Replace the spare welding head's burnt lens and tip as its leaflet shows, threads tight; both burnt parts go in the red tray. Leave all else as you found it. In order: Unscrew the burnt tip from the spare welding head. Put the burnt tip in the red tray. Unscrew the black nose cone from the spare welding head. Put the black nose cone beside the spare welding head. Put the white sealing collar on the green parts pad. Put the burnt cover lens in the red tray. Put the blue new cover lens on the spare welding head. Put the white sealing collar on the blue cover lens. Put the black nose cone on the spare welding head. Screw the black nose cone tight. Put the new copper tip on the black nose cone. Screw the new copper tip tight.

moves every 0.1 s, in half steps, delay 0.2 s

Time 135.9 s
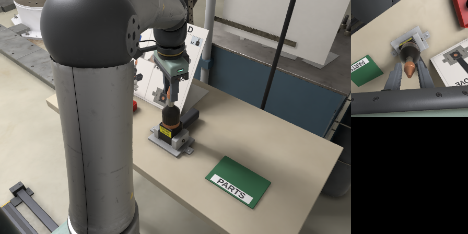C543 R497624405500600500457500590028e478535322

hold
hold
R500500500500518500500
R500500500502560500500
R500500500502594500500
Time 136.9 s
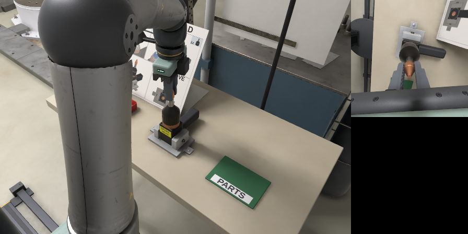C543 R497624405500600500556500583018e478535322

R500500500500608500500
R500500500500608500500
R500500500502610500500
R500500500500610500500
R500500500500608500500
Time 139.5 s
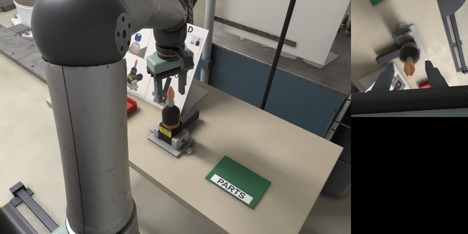C543 R497624405500600500414500448060e476535322

R500462498
R500440500
R500428500
R500426500
R500432500
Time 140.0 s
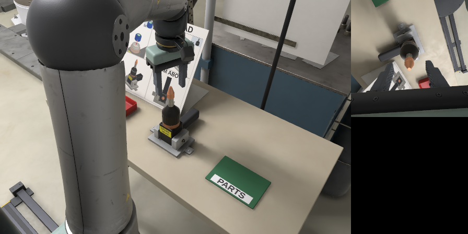C543 R497614405500600500414500448060e475535318

R500448500
R500466500
hold
R500498500
hold
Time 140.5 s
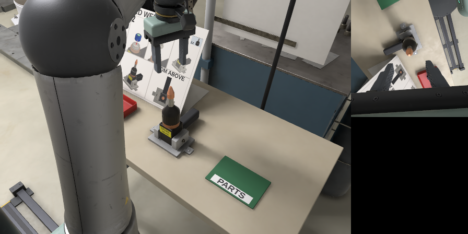C543 R497599404500600500414500448060e475534317

hold
hold
hold
hold
hold
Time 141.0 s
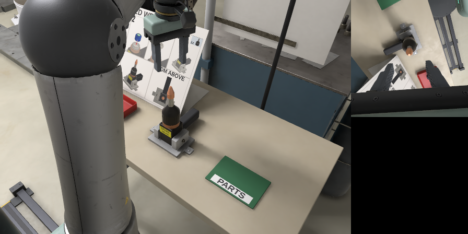C543 R497600404500600500414500448060e475534317

hold
hold
hold
hold
hold
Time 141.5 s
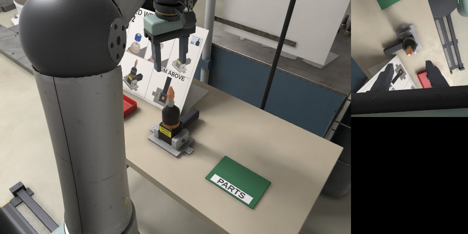C543 R497600404500600500414500448060e475534317

done
